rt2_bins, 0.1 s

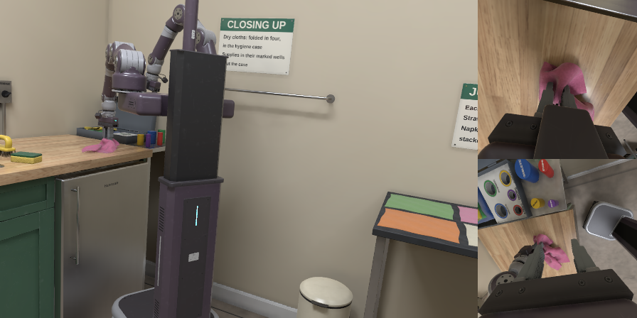R 448 -56 1154, 18 10 -98, -88 -43 -21, 54. L 549 102 945, -1 0 -100, -89 -46 0, 19. Base. Camera -1436 775 1270, 78 -60 -18, -60 -80 9

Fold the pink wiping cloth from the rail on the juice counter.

0 128 128 128 128 128 128 110 128 128 128 128 128 128 180 128 128 128
